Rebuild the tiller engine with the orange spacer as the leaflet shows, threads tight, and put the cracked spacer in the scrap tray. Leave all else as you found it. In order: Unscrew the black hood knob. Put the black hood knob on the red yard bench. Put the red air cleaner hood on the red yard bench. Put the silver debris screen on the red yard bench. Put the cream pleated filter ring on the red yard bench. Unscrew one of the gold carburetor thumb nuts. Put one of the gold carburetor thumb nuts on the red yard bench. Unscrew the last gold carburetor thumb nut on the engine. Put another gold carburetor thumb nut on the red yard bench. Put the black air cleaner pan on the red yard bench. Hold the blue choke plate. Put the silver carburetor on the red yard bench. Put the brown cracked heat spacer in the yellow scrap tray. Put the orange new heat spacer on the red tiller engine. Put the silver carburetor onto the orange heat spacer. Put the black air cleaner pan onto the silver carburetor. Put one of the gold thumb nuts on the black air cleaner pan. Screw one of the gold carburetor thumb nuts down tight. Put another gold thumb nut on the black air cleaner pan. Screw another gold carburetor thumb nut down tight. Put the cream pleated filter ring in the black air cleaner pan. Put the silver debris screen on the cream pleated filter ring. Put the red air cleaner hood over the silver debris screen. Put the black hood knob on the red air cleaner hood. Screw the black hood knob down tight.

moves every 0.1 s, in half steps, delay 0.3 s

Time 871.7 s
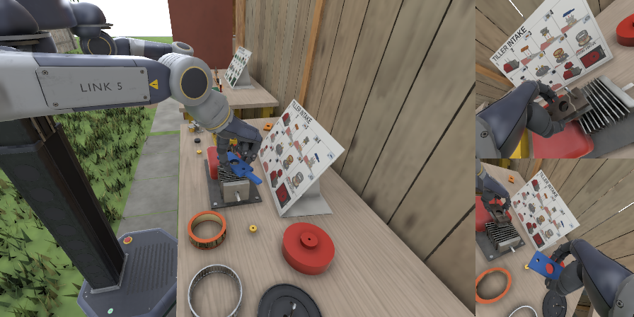C534 R500570352500600500580500560034t515522624i523571626m506572625r490543556l478542551e424509281 L493608433500600500402500479039t516480624i524426625m506426625r490458556l478459551e440534499

L496448505e499472506
L497446507e497472507
L495454518e489474516
L491464534e478480526
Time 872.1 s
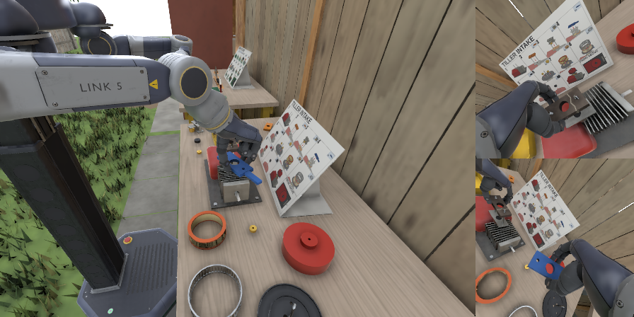C534 R500570352500600500580500560034t515522624i523571626m506572625r490543556l478542551e424509281 L493597433500600500402500479039t516480624i524426625m506426625r490457556l478458551e440528500

L488476560e460486545
L486488582e441488557
L482502597e427492564
L480512606e419496559
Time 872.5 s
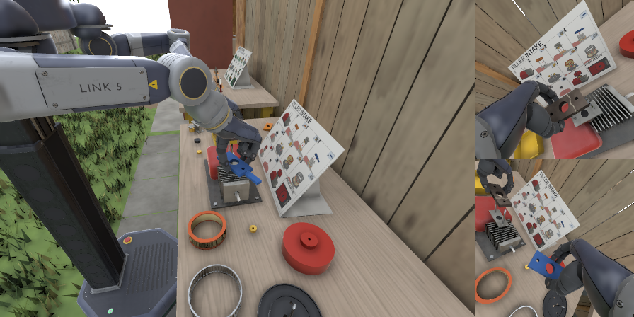C534 R500570352500600500580500560034t515522624i523571626m506572625r490543556l478542551e424509281 L492587437500600500402500479039t515480624i524426625m506426625r490457556l478458551e437522504

L480526606e418506553
L481540603e421512544
L483550599500498500500e426516533
L483556596e432520527
